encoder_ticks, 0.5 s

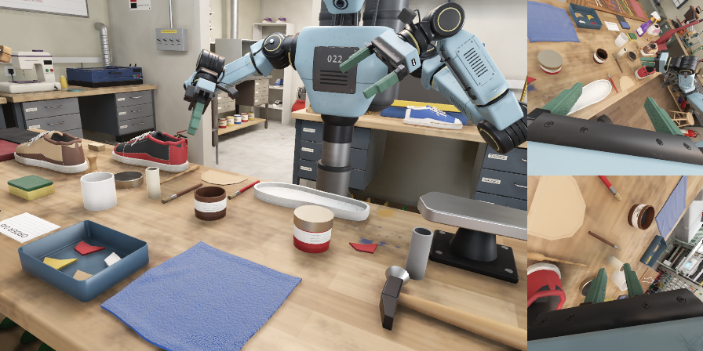R joints 30 57 -27 129 -131 79 -88, 459 -263 159, 61 18 -77, 49 68 55, 30. L joints 41 45 -12 137 -95 85 35, 370 142 308, 39 -71 -59, -62 -67 39, 110. Torso joints 344. Camera 1188 357 359, -83 -45 -33, -49 87 3
2390,2693,1735,3517,556,2951,1045,30,2516,2565,1907,3610,970,3012,2448,110,344

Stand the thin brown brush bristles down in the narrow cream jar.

2477,2605,1485,3403,348,2942,696,30,2515,2565,1908,3610,970,3012,2447,110,345
